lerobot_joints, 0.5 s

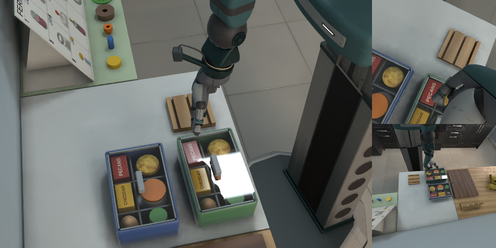R joints -13 38 136 -5 129, 439 104 182, 42 58 -70, -22 -69 -69, 39, tips 15 9 125, 15 84 126, 7 43 74. Torso joints 884. Camera 725 746 1076, -24 -57 -78, -93 38 0
{"j1.pos": -12.9, "j2.pos": 37.6, "j3.pos": 136.1, "j4.pos": -5.4, "j5.pos": 128.9, "grip.pos": 41, "thumb_x.pos": 15.4, "thumb_y.pos": 9.5, "thumb_z.pos": 124.7, "index_x.pos": 15.3, "index_y.pos": 84.1, "index_z.pos": 125.5, "middle_x.pos": 6.5, "middle_y.pos": 43.3, "middle_z.pos": 74.0, "t1.pos": 883.9}

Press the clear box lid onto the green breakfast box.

{"done": true}
